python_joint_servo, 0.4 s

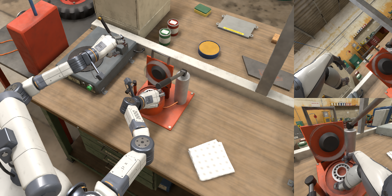R joints 74 5 -98 53 -159 56 -39, 674 -1 97, 54 39 -74, 66 -75 9, 75, tips 15 2 125, 24 92 126, 6 91 125, -10 40 66, -21 40 59. L joints 69 41 -57 88 21 -36 40, 675 150 320, 73 -5 -68, -64 27 -72, 32, tips 15 -24 125, 23 -70 126, 6 -70 125, -10 -40 66, -21 -39 60. Torso joints 656. Camera -48 -449 1188, 51 33 -80, 52 -85 -2
right.servo_j([1.295, 0.080, -1.714, 0.930, -2.775, 0.982, -0.678])
right.gripper.move(0.075)
right.move_thumb(0.015, 0.002, 0.125)
right.move_index(0.024, 0.092, 0.126)
right.move_middle(0.006, 0.091, 0.125)
right.move_ring(-0.010, 0.040, 0.066)
right.move_little(-0.021, 0.040, 0.059)
left.servo_j([1.201, 0.712, -0.999, 1.535, 0.362, -0.633, 0.693])
left.gripper.move(0.032)
left.move_thumb(0.015, -0.024, 0.125)
left.move_index(0.023, -0.070, 0.126)
left.move_middle(0.006, -0.070, 0.125)
left.move_ring(-0.010, -0.040, 0.066)
left.move_little(-0.021, -0.039, 0.060)
torso.move(0.656)

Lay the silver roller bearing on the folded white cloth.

right.servo_j([1.299, 0.058, -1.749, 0.888, -2.757, 0.955, -0.663])
right.gripper.move(0.069)
right.move_thumb(0.015, 0.005, 0.125)
right.move_index(0.024, 0.090, 0.126)
right.move_middle(0.006, 0.087, 0.125)
left.servo_j([1.202, 0.713, -0.999, 1.535, 0.364, -0.632, 0.692])
left.move_thumb(0.015, -0.023, 0.125)
left.move_index(0.023, -0.071, 0.126)
left.move_little(-0.022, -0.039, 0.059)
